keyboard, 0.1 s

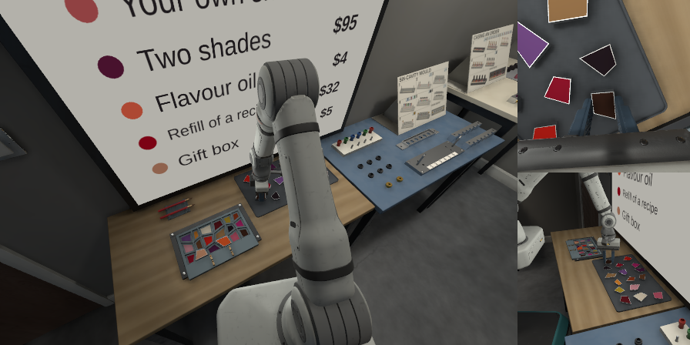R 10 751 548, 1 100 0, 5 0 -100, 30. Base. Camera 774, 0 74 67, 100 0 0

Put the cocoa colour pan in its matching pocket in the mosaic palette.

> r8 x30
